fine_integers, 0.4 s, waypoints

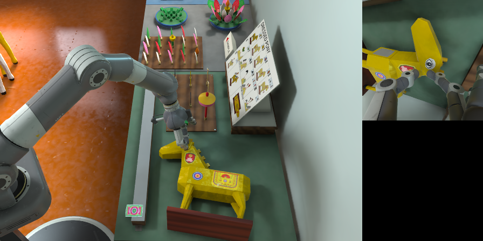R 702 28 86, 9 -42 -90, 57 76 -30, 17, tips 0 -21 176, 30 125 157, 0 20 179, -30 125 157. Base. Camera 279 -698 1266, 31 55 -78, 87 -50 -1
70158,2807,8605,8360,27449,-5652,1743,0,-2058,17572,3034,12471,15678,0,2016,17857,-3034,12499,15676,0,0,0

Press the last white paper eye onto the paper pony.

69080,4007,8967,8363,27450,-5667,1693,0,-2037,17591,3034,12481,15668,0,1916,17857,-3034,12485,15638,0,2,-1
